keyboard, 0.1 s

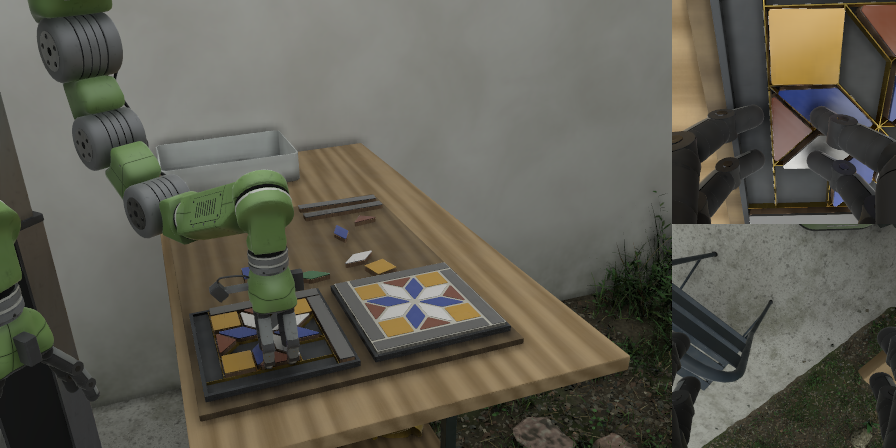R -379 493 568, 0 100 0, 49 0 87, 126, tips 18 -74 147, 18 74 147, -18 74 147, -18 -74 147. L -120 582 820, 0 100 0, -25 0 97, 32, tips 18 25 147, 18 -22 147, -18 -22 147, -18 26 147. Base. Camera 630, -2 41 91, 100 5 0

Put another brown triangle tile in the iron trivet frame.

L> d1 r5 w9 x2 thumb 0 -2 -1 ring 0 -2 0
